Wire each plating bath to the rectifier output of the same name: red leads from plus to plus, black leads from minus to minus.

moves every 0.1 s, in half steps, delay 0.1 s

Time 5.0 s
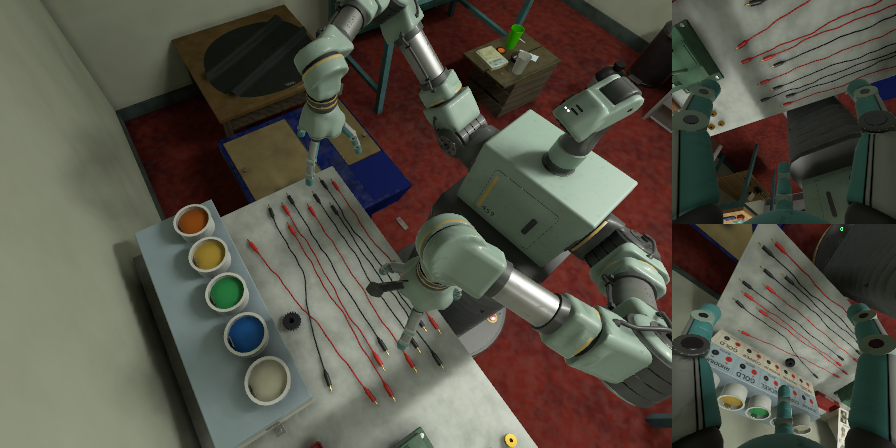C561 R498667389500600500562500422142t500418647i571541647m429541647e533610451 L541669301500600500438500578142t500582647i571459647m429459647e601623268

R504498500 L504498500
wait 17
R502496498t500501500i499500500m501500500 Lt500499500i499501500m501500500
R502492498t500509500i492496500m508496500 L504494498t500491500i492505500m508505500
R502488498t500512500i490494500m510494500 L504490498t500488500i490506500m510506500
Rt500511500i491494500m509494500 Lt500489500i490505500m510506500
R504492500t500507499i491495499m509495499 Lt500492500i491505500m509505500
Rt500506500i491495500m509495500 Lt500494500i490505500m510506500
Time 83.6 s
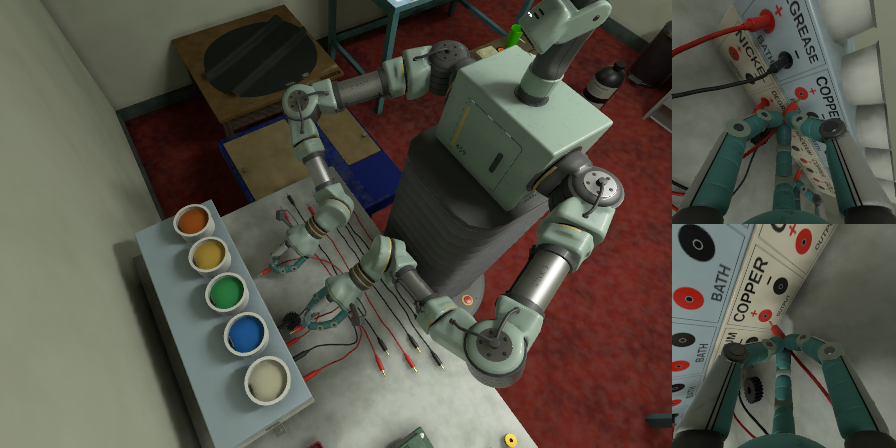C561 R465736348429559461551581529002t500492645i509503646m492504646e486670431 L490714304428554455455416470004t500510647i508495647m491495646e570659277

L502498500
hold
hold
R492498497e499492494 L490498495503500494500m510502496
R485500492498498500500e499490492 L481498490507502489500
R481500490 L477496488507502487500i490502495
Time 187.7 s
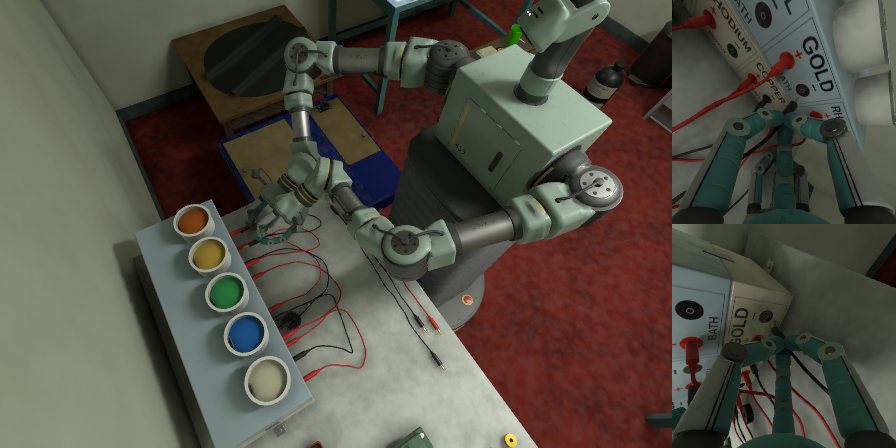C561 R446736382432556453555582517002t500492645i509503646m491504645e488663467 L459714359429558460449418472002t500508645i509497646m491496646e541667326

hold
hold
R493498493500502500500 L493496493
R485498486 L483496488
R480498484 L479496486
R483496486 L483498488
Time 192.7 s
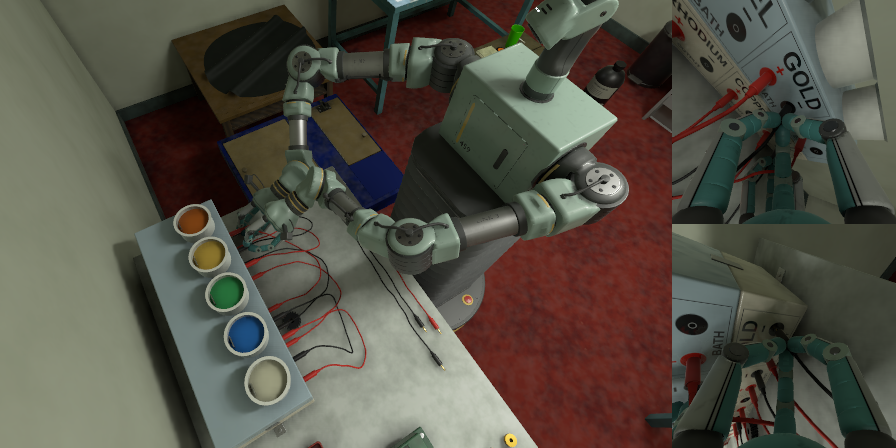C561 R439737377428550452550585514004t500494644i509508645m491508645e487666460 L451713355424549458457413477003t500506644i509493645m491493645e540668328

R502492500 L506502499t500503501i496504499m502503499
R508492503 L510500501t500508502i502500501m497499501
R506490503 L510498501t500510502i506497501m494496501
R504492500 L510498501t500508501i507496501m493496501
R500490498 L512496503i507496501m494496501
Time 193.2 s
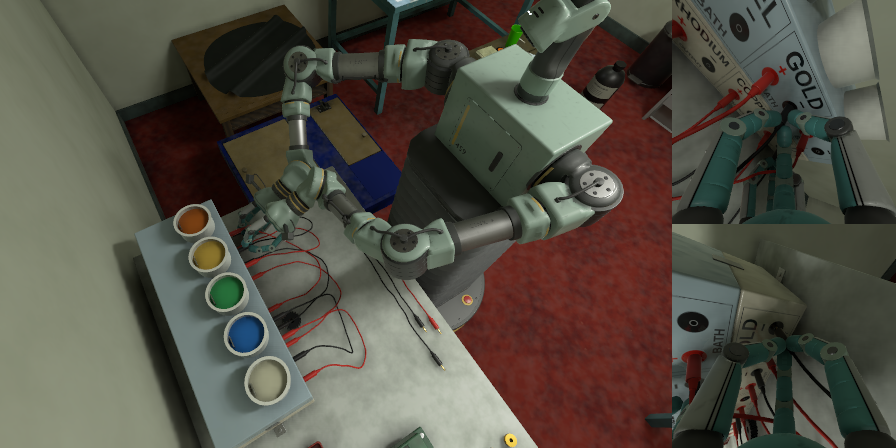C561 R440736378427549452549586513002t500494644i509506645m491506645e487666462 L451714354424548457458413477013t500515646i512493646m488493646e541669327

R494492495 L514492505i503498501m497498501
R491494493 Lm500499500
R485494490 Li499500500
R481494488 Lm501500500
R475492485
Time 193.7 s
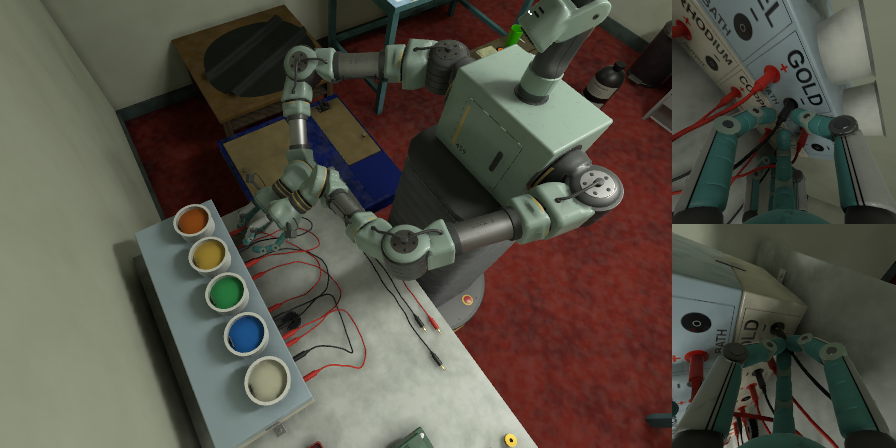C561 R440736378427549452549586513002t500493644i509505646m491505646e487666463 L453713356423548457458412477021t500518646i516490647m484490646e541669327

R473492485
R471492485 L500498498
L500498498
hold
R481494488
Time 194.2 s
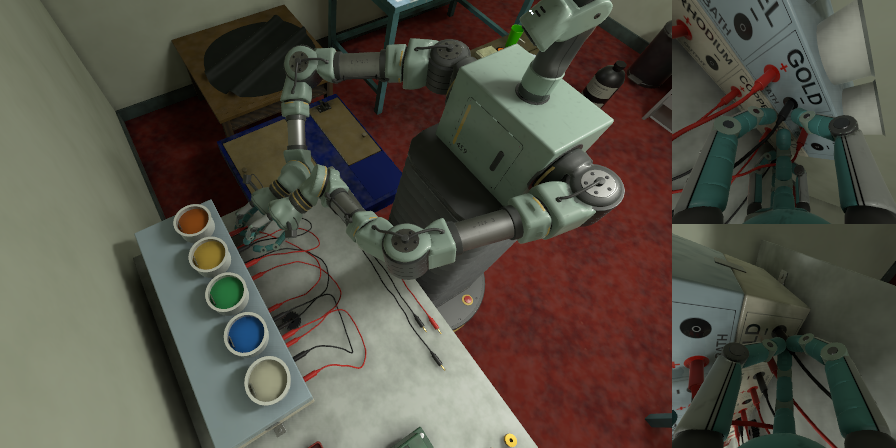C561 R438736377428550452550586513003t500494644i509507645m491506645e487666461 L453713356423548457458412477020t500518646i516490647m485491646e541669327

hold
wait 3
L498500496
hold
hold
L498500498
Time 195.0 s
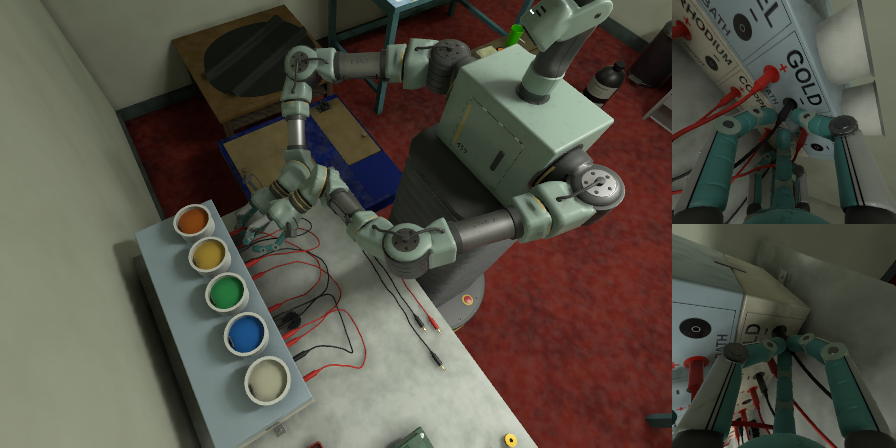C561 R438736377428550452550586513003t500494644i509506645m491506645e487666461 L453713356423548457458412477020t500518646i516490647m485491646e541669327

hold
hold
L500500498
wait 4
R493496493
R502500498
R506500501t500497501i497497499m502498499
R510500501t500492502i502501501m497501501
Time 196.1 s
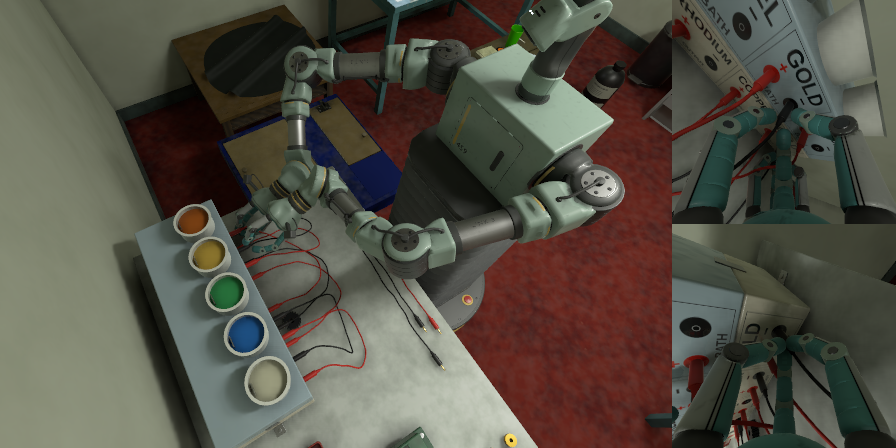C561 R438736377427549452549586513003t500493644i509506645m491506645e487666461 L452714355423548457458412477020t500518646i516490647m485491646e541669327

R510500501t500490502i506504501m494504501
R510498503t500492501i506504501m493504501
R512496503i506504501m495503501
R510492505i502502501
R510492503
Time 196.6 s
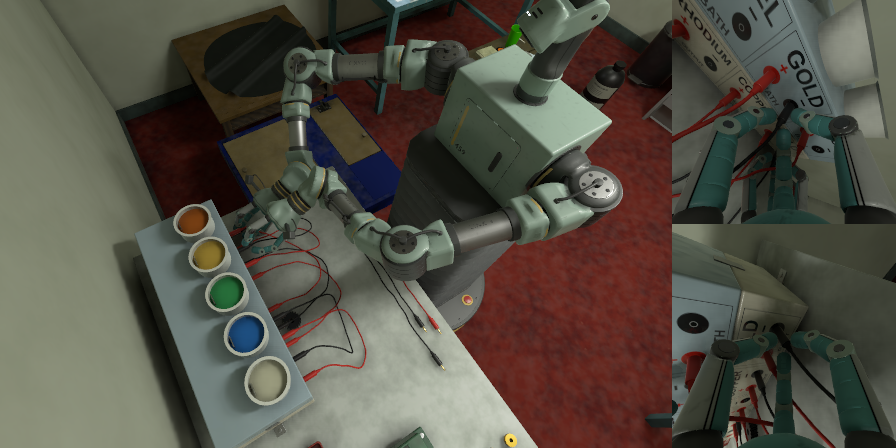C561 R439737377427549452549586513020t500483646i516509646m485509646e487667463 L452714355423548457458412477020t500518646i516490647m485491646e541669327

Ri499500500
hold
hold
hold
R515486506 L527482511e498490496
R529476513 L550466525
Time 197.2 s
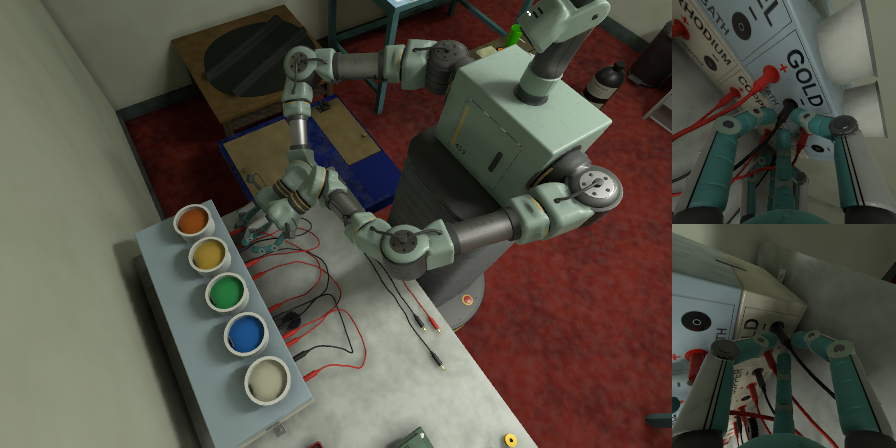C561 R440736378427549452549586513020t500482646i516509647m484509646e488667463 L452714355423548457458412477020t500518646i516490647m485491646e541669327

R544462523e505480531 L574446538504492496500
R553454528e506476535 L586438543509484491500
R559448532e510476541 L579446534514474485500
R561448533500502500500e510476541 L569462517516466480500
R563446533500512498500e507482527 L561480494520460478500
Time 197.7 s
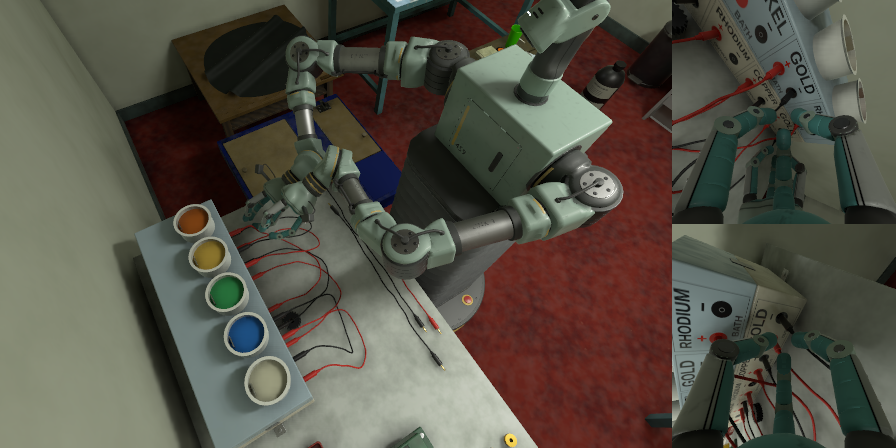C561 R448729382427548452549586513020t500482646i516509647m484509646e489664469 L465705362429553454456415470020t500518646i516491647m485491646e540667327

R563448529501524494500 L565490475522458478500
R560452524501536492500 L575496458524458480500e500480480
R556458520501544490500 L587500443524456482500e503452456
R553468514503548490500 L596504428522456482500e507434438
R553474510503548490500 L605510417522454484500
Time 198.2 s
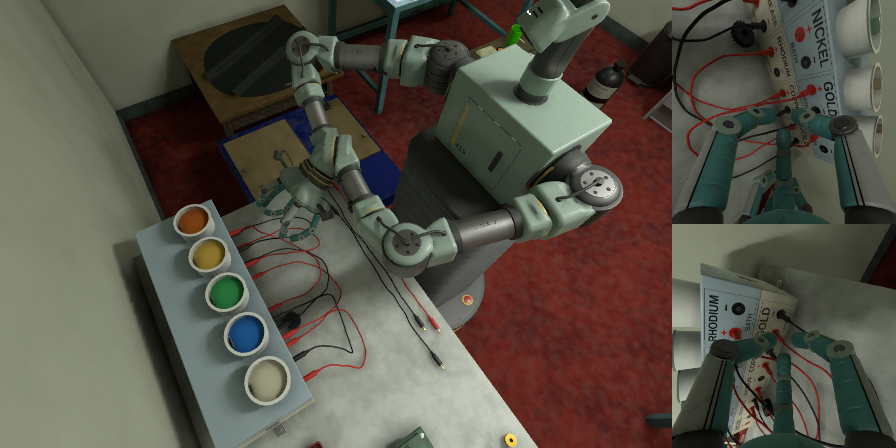C561 R458721388422552466554584504020t500482646i516509647m484509646e489662471 L478705356450569447457427446020t500518646i516491647m485491646e540665326

R554482506503548490500 L612512409520456486500
R556486504503546490500 L617516404519456488500
R558490502503544490500 L617518402517458490500
R558492500503542492500e489520410 L617520400515458492500e544466404
R561496496503540492500e485490398 L615522400513460493500
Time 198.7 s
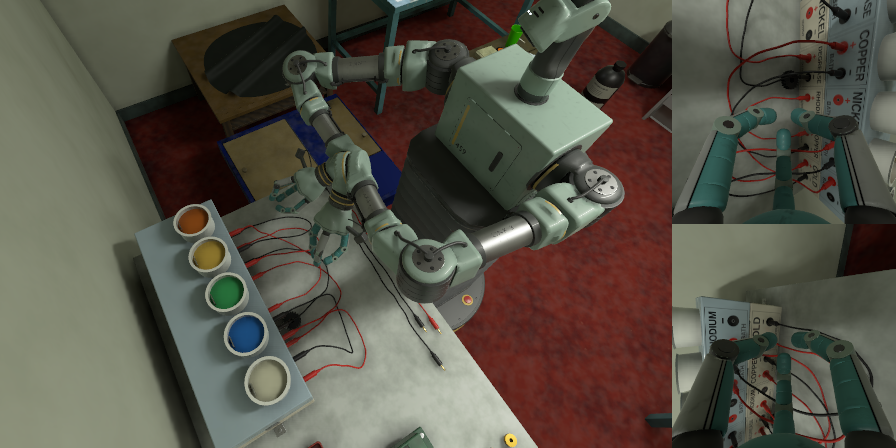C561 R468719390419558491559580488020t500482646i516509647m484509646e487667458 L498708339470578446469438428020t500518646i516491647m485491646e544652310

R561496494503540492500e483452379 L615524400511462495500
R561498492503540492500e484418366 L613524397508462497500
R561498494503542492500e493400356 L613526397506462499500
R561500496503542492500e503400362 L611526397502462498500
R561502498503544492500e514412371 L611526399500462498500
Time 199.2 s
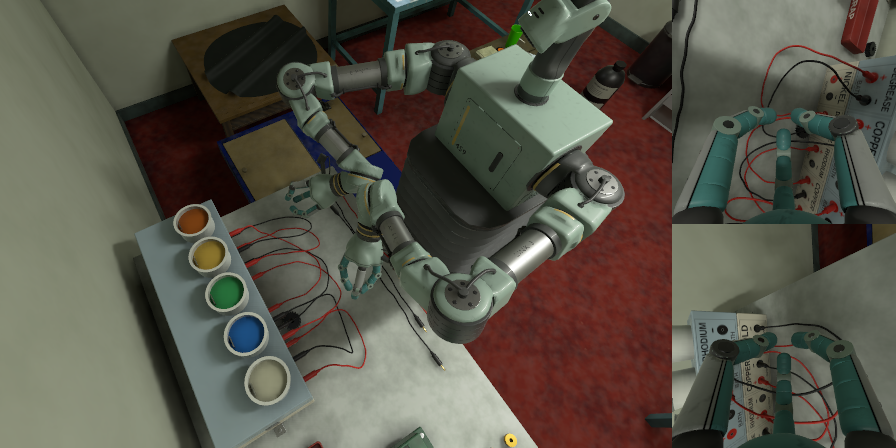C561 R478719389422562511558577474020t500482646i516509647m484509646e484659436 L519713321485582445487443419020t500518646i516491647m485491646e555647293

R561504498503544490500 L611526399498462498500
R561504498503546490500 L609526401496460498500
R561508496503548490500 L607530401494458497500
R561512496503550488500 L605530403492456497500e573506437
R555512494503550488500 L598528408488456497500e564508448
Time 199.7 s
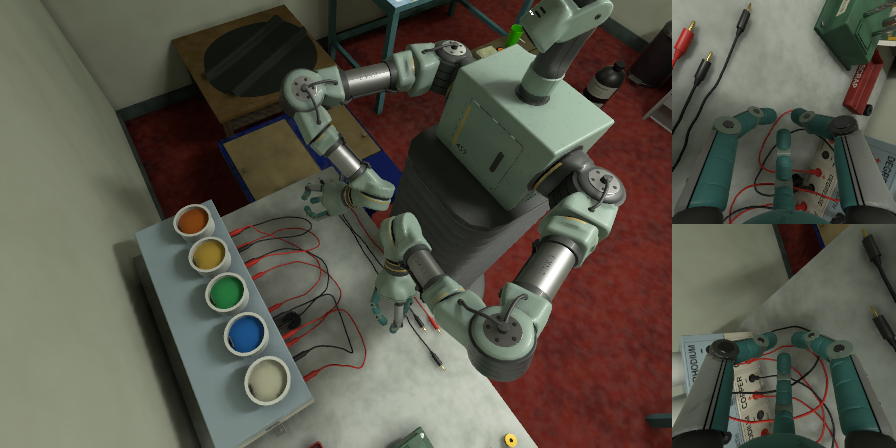C561 R490721390432566533553575460020t500482646i516509647m484509646e488645414 L540719302500582442507442419020t500518646i516491647m485491646e568646279

R551514495501552488500 L589528417486454495500e553510459
R543512494501552488500 L574524429485454492500e530506479
R533514495501552488500 L560522442483454490500e515510490
R520516502501550488500 L545522454483454490500e500512500
R507518507501546490500 L530522467483458488500e489512505
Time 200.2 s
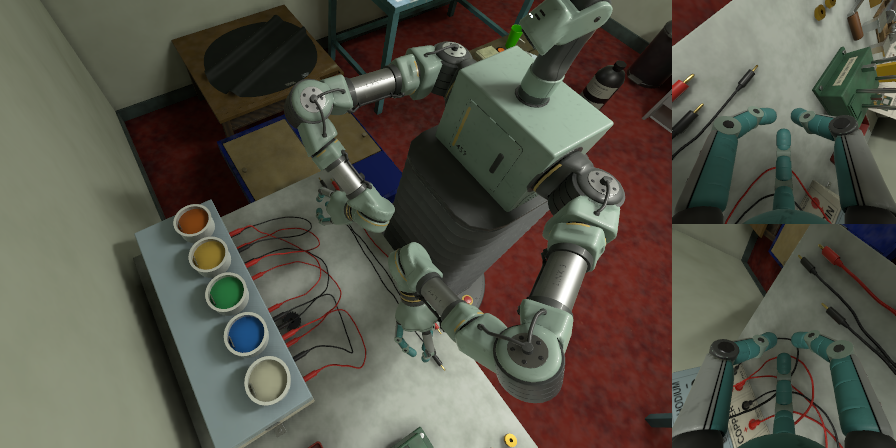C561 R498724389452569554542572445020t500482646i516509647m484509646e491644405 L556724287521576439527435429020t500518646i516491647m485491646e577647271

R501514508501534492500 L518516480487470491500
R499510508 L509510491492482495500
hold
hold
hold
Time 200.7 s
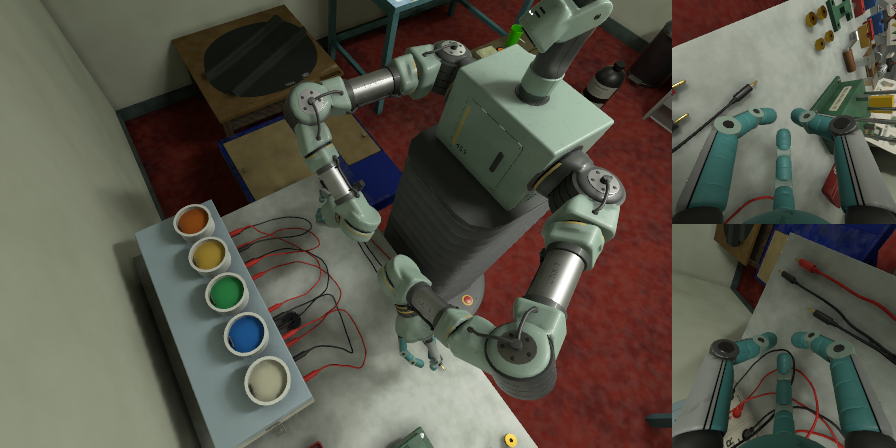C561 R499726390466571562535571439020t500482646i516509647m484509646e491646405 L559727283535571438535429439020t500518646i516491647m485491646e575648272

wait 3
L502496504
R500498504 L501496506
hold
L501496506
hold
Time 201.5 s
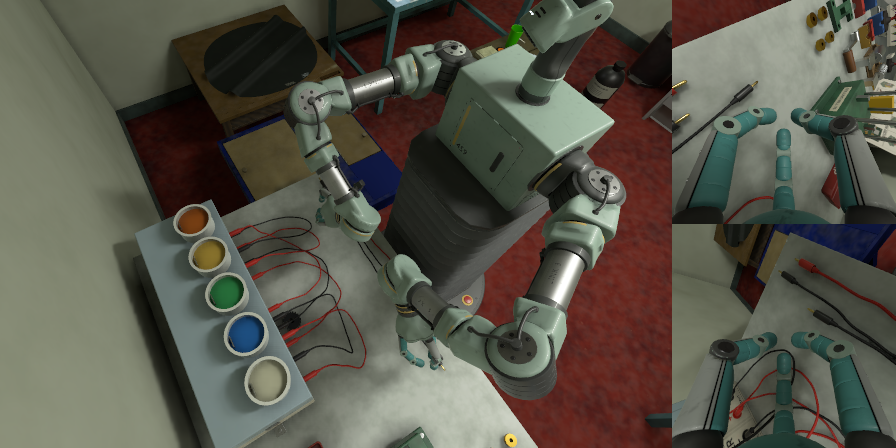C561 R499726390466571562535571438020t500482646i516509647m484509646e491646406 L559727284535571438535429439020t500518646i516491647m485491646e575648273

hold
hold
R523512508504496502500i499499500m501500500 L518508518496498498500i499501500m500501500
R545528513508490505500t500503499i495497498m505497498 L533520534492496495500t500497499i495503498m505503498
R561550516511484507500t500502500i499499500m502499500 L544538545489494491500t500498500i499501500m502501500
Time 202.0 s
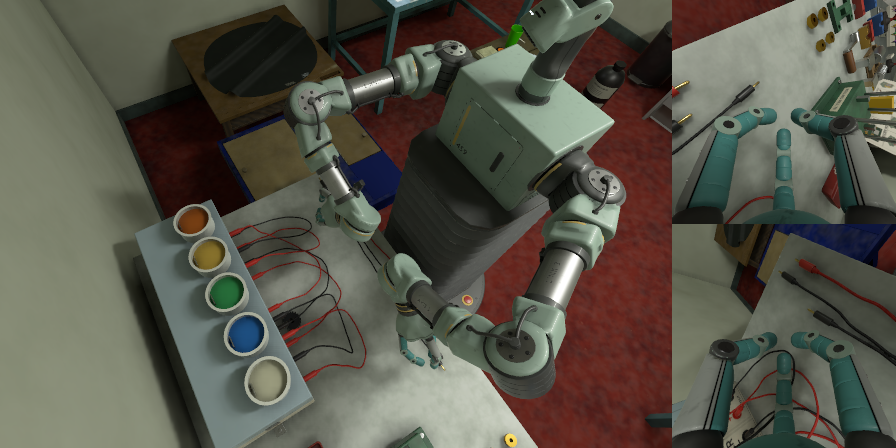C561 R500727391465570562535571439019t500482646i515509647m485509646e491646405 L560727285535570438535429439019t500518646i515491646m485491646e575648273

R563564517513482509500t500502499i497498498m503498498e533564437 L546550543485494490500t500497499i497502498m503502498
R549568513513484509500t500500501i501500501m499500501e530572449 L535554534487494491500t500501501i501500501m499499501
R531566509509486507500t500501500i497498499m502498499e526568461 L522550522489496493500t500501501m499500501
R515552506t500503499i496498498m504498499e518556478 L511540511
R506538503t500499501i501501501m499501501e511544491 L505532507
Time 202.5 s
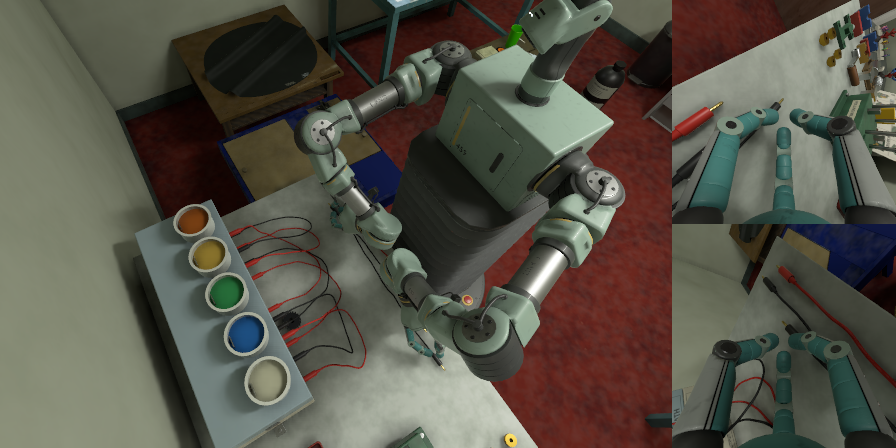C561 R509738393455563563536578449012t500485646i512507646m488507645e496656395 L566736291541563434533422446016t500516647i514492646m486492646e566654280

R498524500502498502500 L504528502
R492514495t500498501 L504524502
R489508493 L502524502
R487506491i501501500 L502522502
R489506493 L500518502
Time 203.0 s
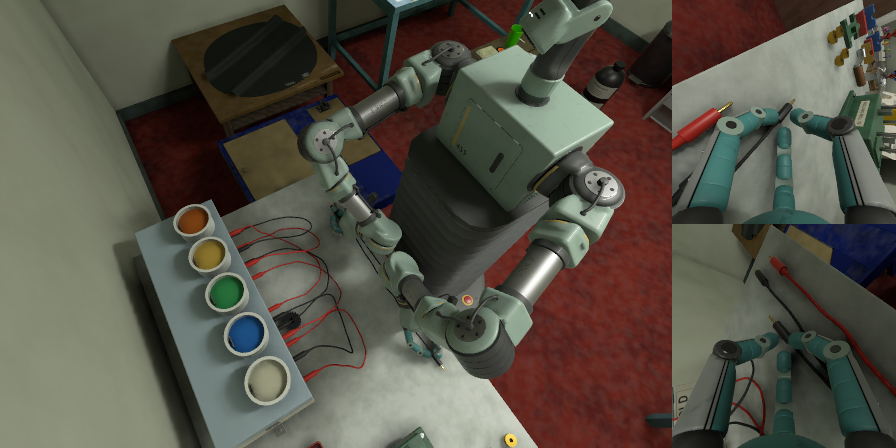C561 R508743392454562563536579450015t500484647i514507647m486508647e498662394 L567742291542562434533422447016t500516647i514492647m486492647e565660281

R492508497 L500512502
Ri500503501 L500506502
R498506502i499504501 Lm500499500
hold
Ri498506501m497504502 Li500497501m500497501
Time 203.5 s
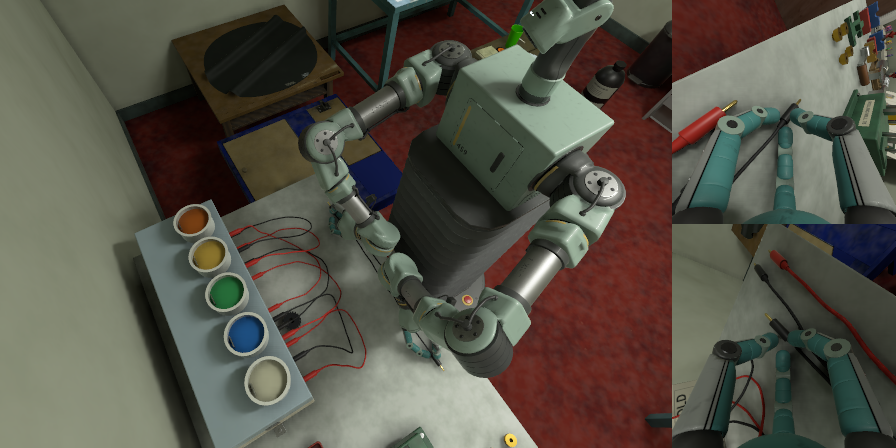C561 R507744391454562563536579450014t500484647i515505646m488505645e498663394 L567744291541562434533422447015t500516647i514494646m486494646e565662282

Rt500505500i499505501m502501502 L502502500t500494500i495500501m504500501
Ri499504500m503500501
Rt500505500m503500501 Lt500494500i495500500m505500500
Rt500502499i494502499m503500499 Lt500496498i495501498m505501498
Rt500504498i491500498m505499498 Lt500495498i493502497m507502497
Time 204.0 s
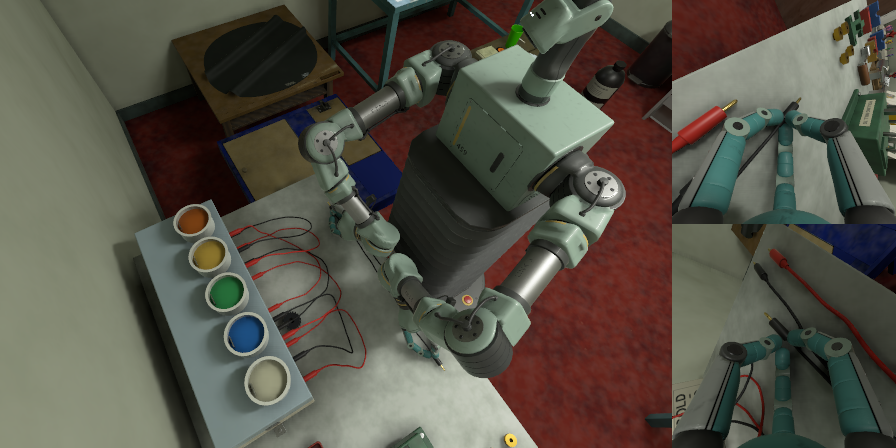C561 R507744391454562563537579450009t500489647i516504646m491503646e498663394 L567744291541562434533422447005t500510647i510497647m490496646e565662282

Ri491500498
L502498502t500496498
hold
R500498502 L502496502i494501497
R500496502 L502494502
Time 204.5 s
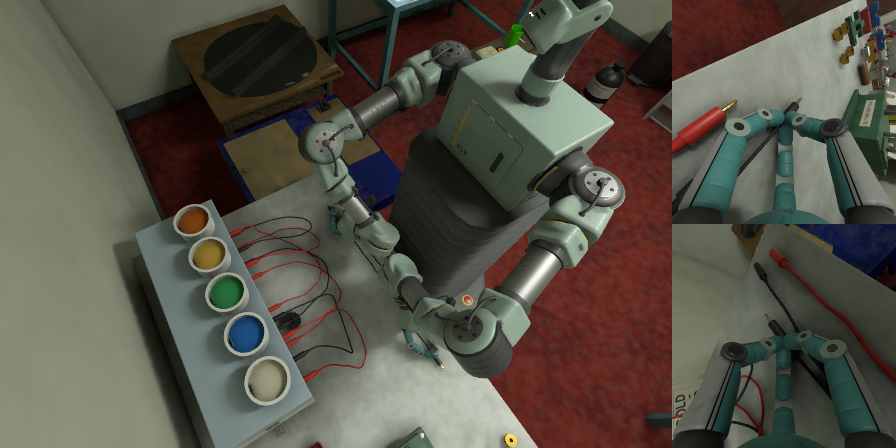C561 R507744391453562563536579450002t500491646i511502644m493503645e498663394 L567744291541562434533422447003t500509646i509497646m491497646e565662282

R500492502 L502490502
R502488502m502499499 L502486502e502498498
R502478502498500500500i497502500 L500476502e505488492
R504464500496500498500 L500464504502500502500
R504448496494500495500i497500500 L497448506504500504500
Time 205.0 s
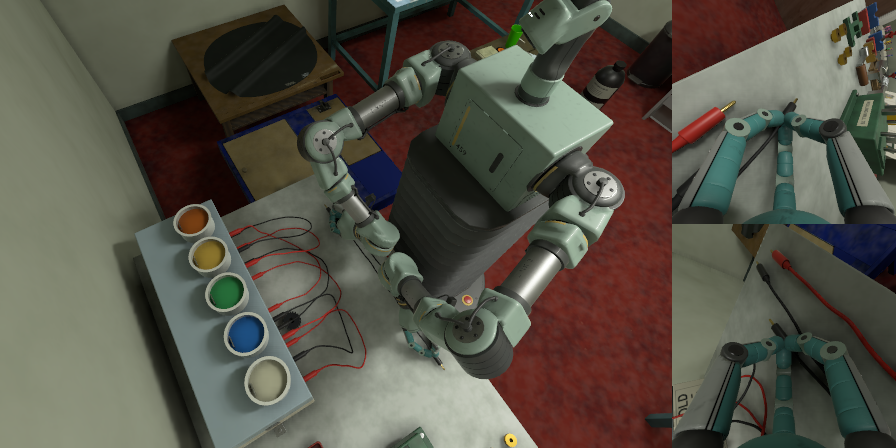C561 R507743391454562563537578450001t500492645i509504645m493503645e498662394 L567742291542562434533422447002t500508645i509497646m491497646e565661281

R507432495492500495500t500502499i497499499e486444515 L497432510508500505500
R507434495492500495500 L497434510508500505500
R506452497m503499499 L497450508
L499472506
Rt500499501i501501501m499501501
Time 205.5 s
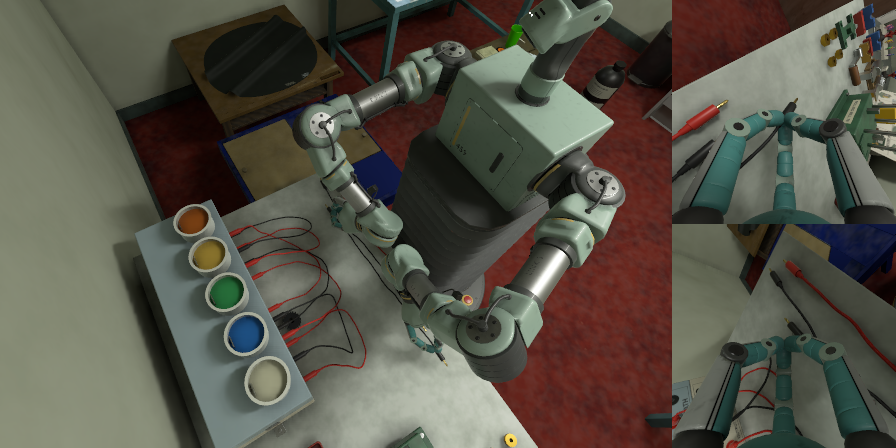C561 R508733390455566560539575447000t500492645i508504645m494504645e496652396 L566732293540566436535425444002t500508645i509497646m491497646e567652279

Rt500501500i499500500m502499499
R502496502
Rt500499501i500500501m499501501
R497500512500502500500i501501501m498501501
R485504529502504500500t500496501i503502501m495503501
R478514540504506500500t500493500i506504501m493504501
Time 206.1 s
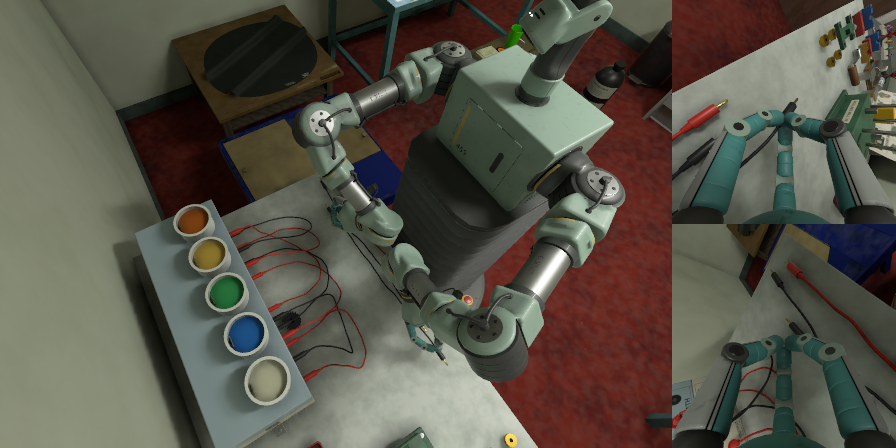C561 R507732390456566561539575446003t500490647i509505646m492505646e496651396 L566732293540566436535425444002t500508645i509497646m491497646e567651279

R477528542504506502500t500493499i506504500m493504500
R482540534t500495500
R490542521502504502500
R497540512e497544514 L500498502500506500500
R500534504e499542510 L496500502500516500500
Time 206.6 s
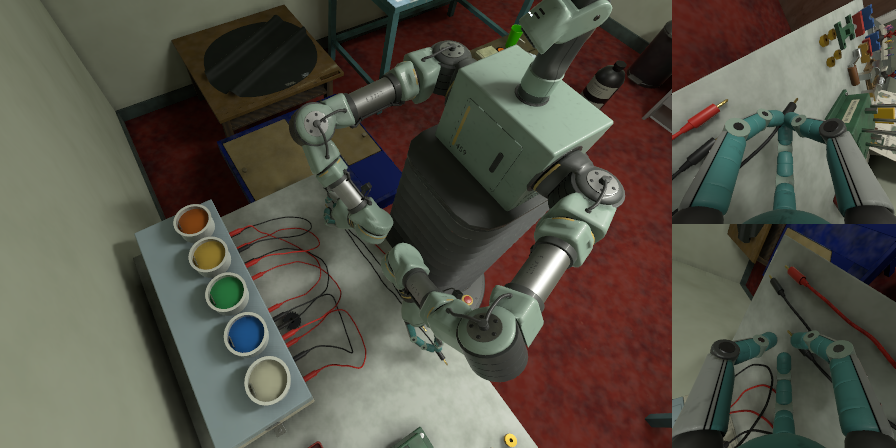C561 R504738397457564563536577447019t500482647i515509646m485509646e493655400 L566732293540566436535425444002t500508645i509497646m491497646e567651279

R500526502 L490500501500528500500
R494514497 L486500501500536500500
R489506493 L486500501500540500500
R485502490 L486500501500540500500
R483500488 L486500499500540500500e507516495
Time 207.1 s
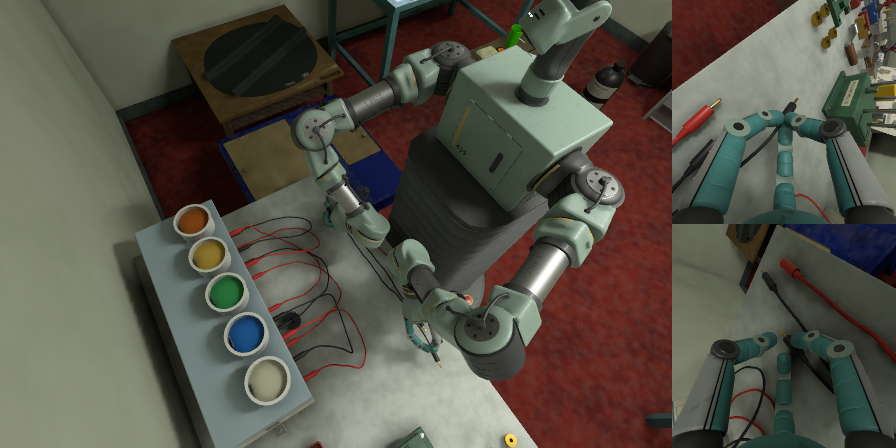C561 R503742396457564564536577447020t500482647i515509646m484509646e493661401 L563732292527566430524425438002t500508645i509497646m491497646e566652280

R483500488 L484500498500540500500e509520495
R487494491 L488500499500534500500e511518491
R494484497i501500501 L492500501e507512495
R507476493 L498498502500512502500e504508498
R522472478504500502500 L500498502
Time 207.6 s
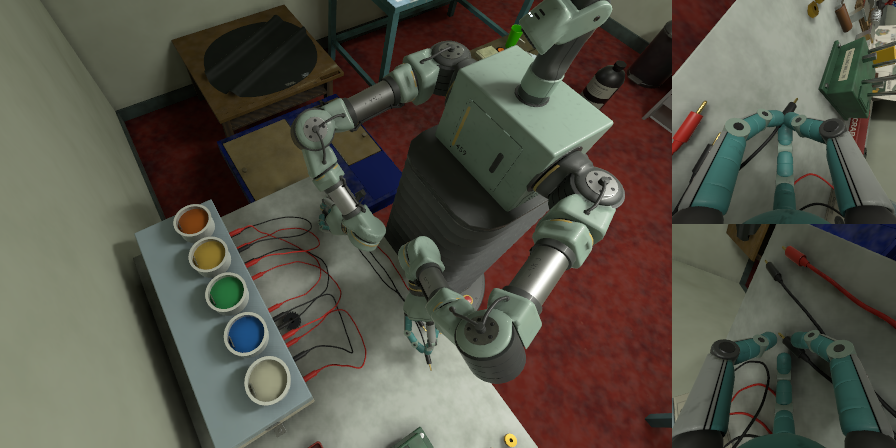C561 R500741394457564564536577447020t500482647i516509647m484509646e493661402 L560733292512566426510425434002t500508645i509497646m491497646e567654279

R529476471506500505500i499500500
R525482474
hold
hold
hold
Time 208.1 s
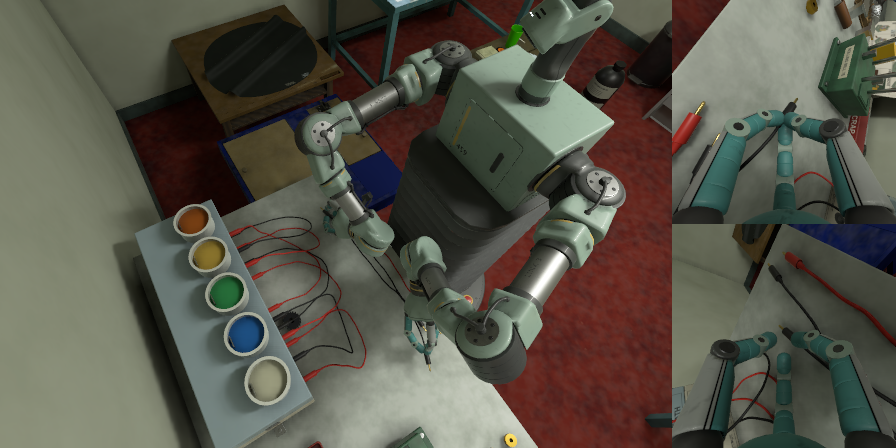C561 R504738390456562565534579449020t500482647i515509647m484509646e496657395 L560733291510567426509425434002t500508645i509497646m491497646e567654279

hold
hold
R502498502
hold
R502502502500496500500t500502499i498499499m501500500
R504510504496482498500t500505498i494496497m505497498
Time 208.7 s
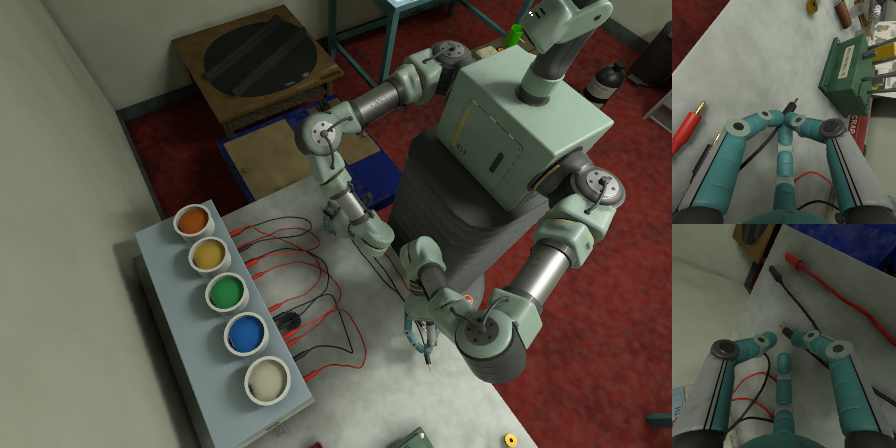C561 R504738390456562565534579449020t500482647i515509647m484509646e497657395 L560733292510567426509425434002t500508645i509497646m491497646e567654279

R506518505494474495500t500501500i499499500m501500500
R506522505494474495500t500503499i496498498m503498498
R504522502t500499501i502501501m499500501
R500518500
R498514500
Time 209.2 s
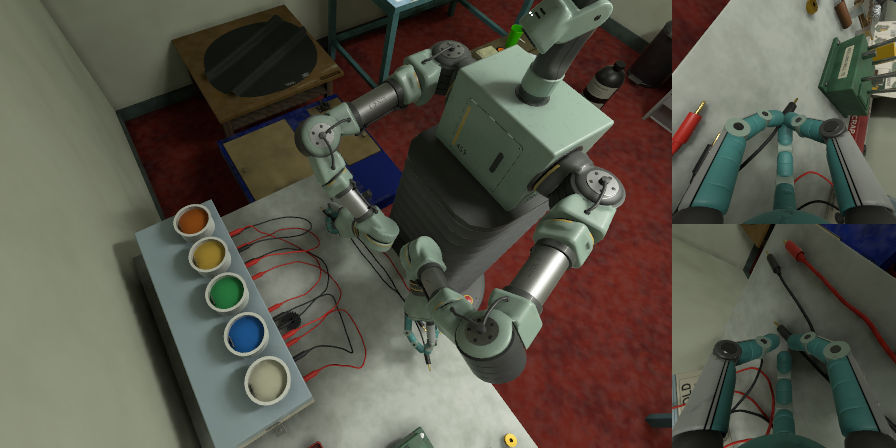C561 R504741390450564558542577451012t500485646i512507645m487507645e496660396 L560733292510566426509425434002t500508645i509497646m491497646e567654279

R498510500
R498508500e499522508
R500506500e499518506
R500506502
Ri500502501m500502501
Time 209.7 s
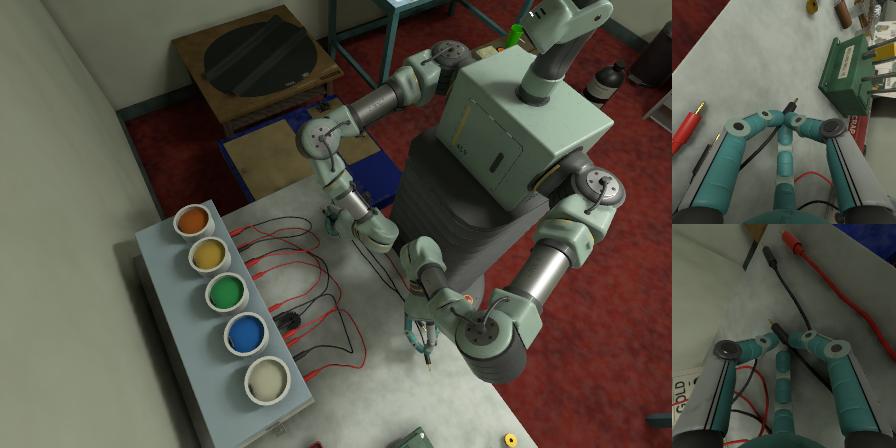C561 R504743390449564558542577452014t500484647i514506646m487506646e496663397 L560733292510567426509425434002t500508645i509497646m491497646e567654279

Ri499503501m499503501
R500504504t500502500i498503501m501503501
Rt500505500i495501501m504500501
Rt500505500i495500500
Rt500504500i495500500m504500501
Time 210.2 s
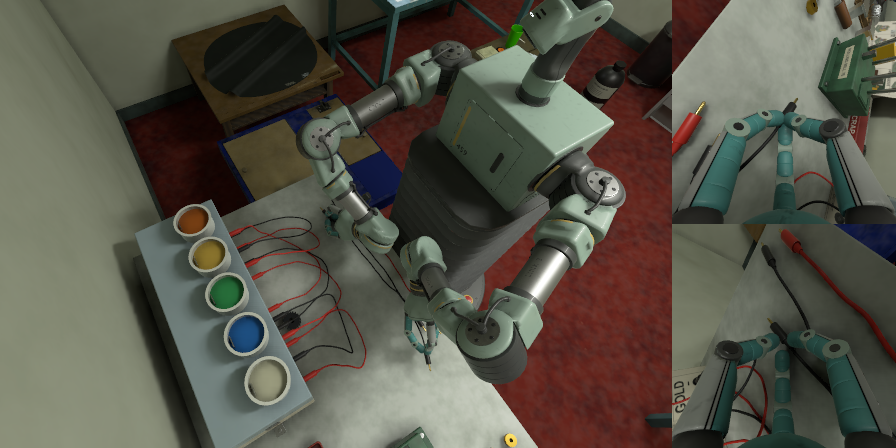C561 R504744390449564558543577452011t500486647i514504647m488505646e496663397 L560733292510567426509425434002t500508645i509497646m491497646e567654279

Rt500504498i494500498m505500498
Rt500505498i492499497m506499497
Rt500505498
R502498502
R502496502
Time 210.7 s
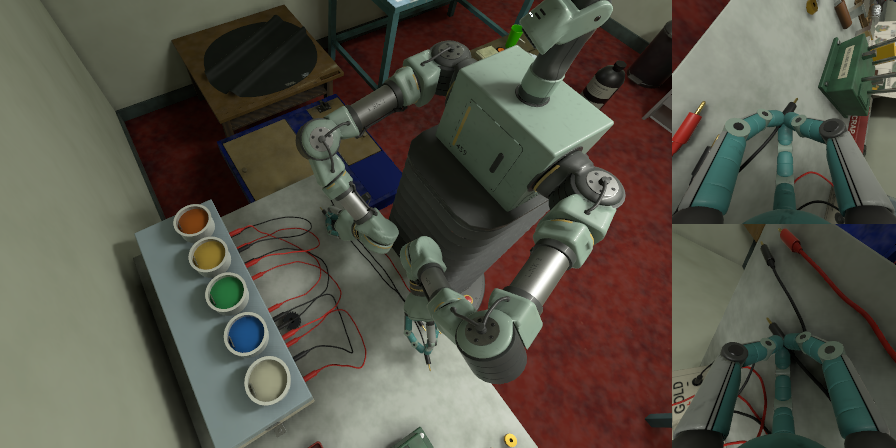C561 R504744390449564558543577452003t500490646i510503646m492503645e496664397 L560733292510567426509425434002t500508645i509497646m491497646e567654279

R502492502
R502486502
R502476500
R504462498
R507446495
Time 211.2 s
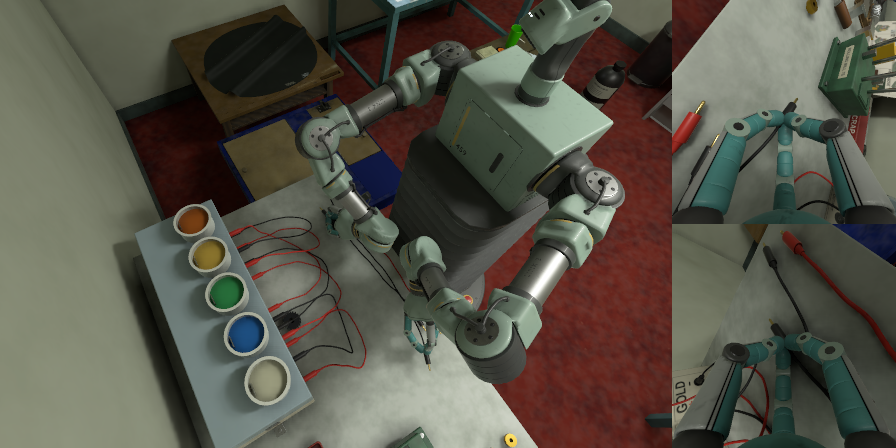C561 R504743390449564558543577452002t500492646i509504646m492504646e496662397 L560733292510567426509425434002t500508645i509497646m491497646e567654279

R511430491
R511438491
R509456495
R504478498
hold
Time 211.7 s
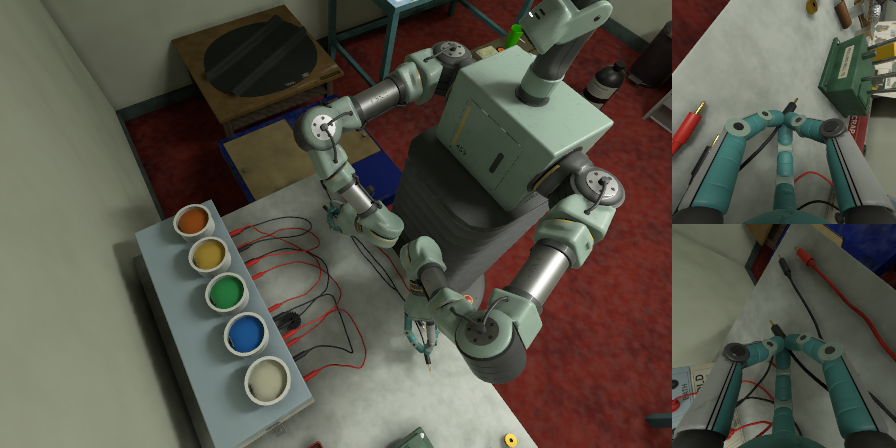C561 R505733388449564557543577452002t500492646i509504646m492504646e496652394 L560733292510566426509425434002t500508645i509497646m491497646e567654279

hold
hold
R502488502500492500500e498498504 L502484504498508500500
R500478504500482502500e495490506 L499472508498516500500
R495468506500470502500e497484508 L488462517496526502500
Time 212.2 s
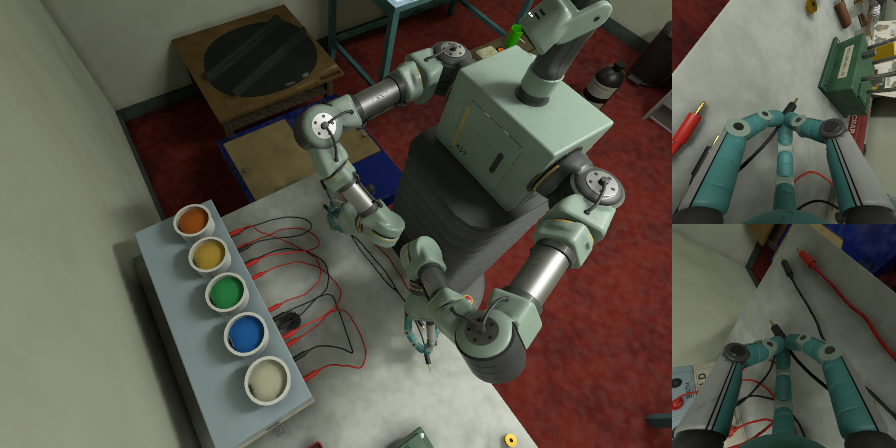C561 R505732388449564557543577452002t500492646i509504646m492504646e497651394 L560732292510566426508425434002t500508645i509497646m491497646e567654279

R487462507500460504500e490478517 L475462530496534502500
R475456507502454504500 L457462548494540501500
R463450510502450504500 L439464564494542501500e450484551
R451444511502450504500 L423462578494544503500
R444440512502450504500 L410462589496542504500
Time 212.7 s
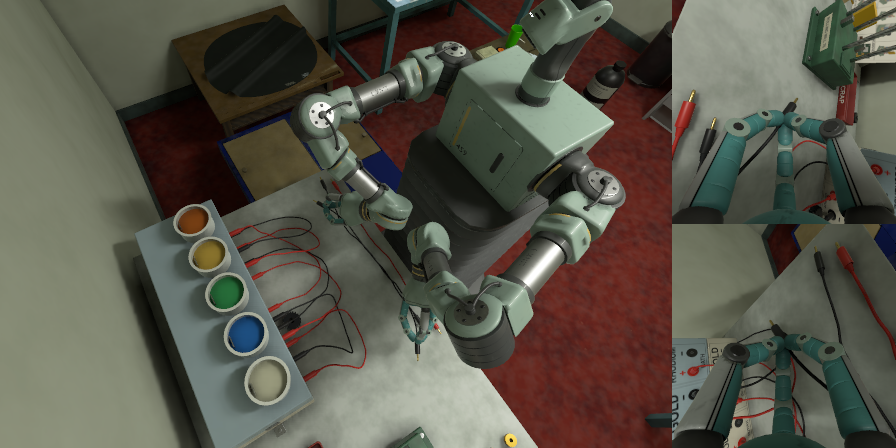C561 R501724388434563542553578466002t500492646i509504646m492504646e495646397 L553726298492564424494423436002t500508645i509497646m491497646e562649284

R440438512500452504500 L404464594496542504500
R438438512500454504500 L399464598496540502500
R436438511500456504500 L399466598496538502500
R435440509502456504500e464494629 L397468598496536502500
R435442509502458504500 L397470598496536504500e465498565
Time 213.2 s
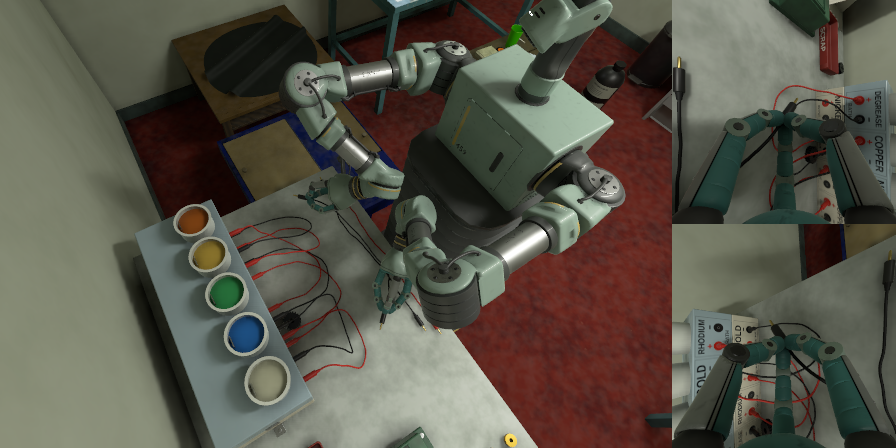C561 R489713390424562520559579483002t500492646i509504646m492504646e489640412 L534719315472562427479421442002t500508645i509497646m491497646e551645299

R435444509502458504500 L395474596496536504500e470502559
R433446509500458504500 L396476594496536504500e472508555
R431448509500456504500 L394476593496538504500e477510550
R427448508499454506500 L394478591496540504500
R427456508501452506500 L394486587496542504500
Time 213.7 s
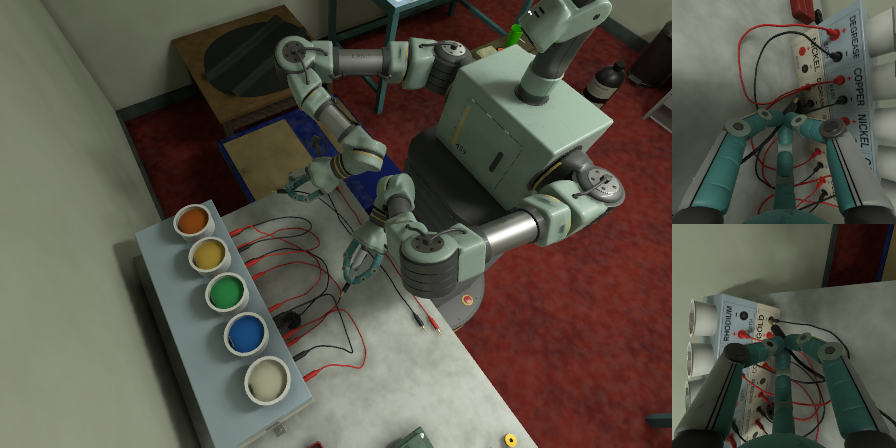C561 R476704390421561498561579499002t500492646i509504646m492504646e483645441 L513715333454559433468419450002t500508645i509497646m491497646e544644311

R429462507501450506500 L399490576496544502500
R434468501501448508500 L407494563496544504500
R442478496501446508500 L421502544496544504500
R449492491501446508500 L433512525496544504500
R449514485501450506500 L436536501496540504500e533592451
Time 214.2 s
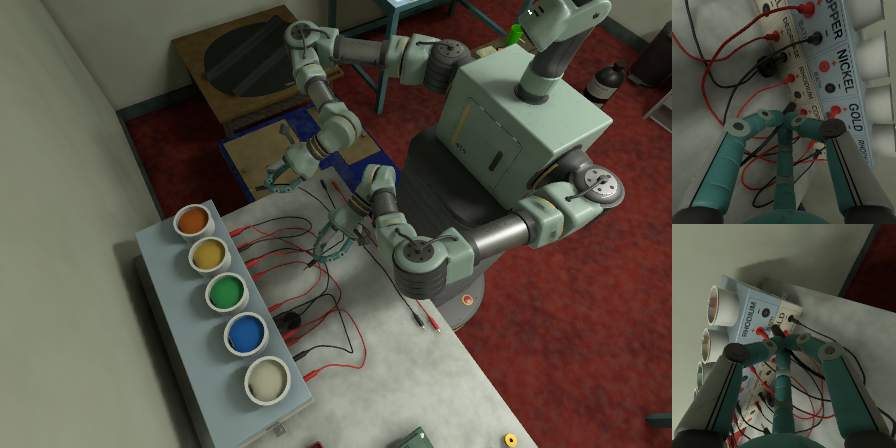C561 R463699390423559474556581518002t500492646i509504646m492504646e488654469 L494714346437557447457418463002t500508645i509497646m491497646e543655313

R448536476501458506500 L432558477496534504500
R445552470502470504500 L426580462498524504500
R445562468 L422588454
R449558470 L428584454500508502500
R459552473 L438574461
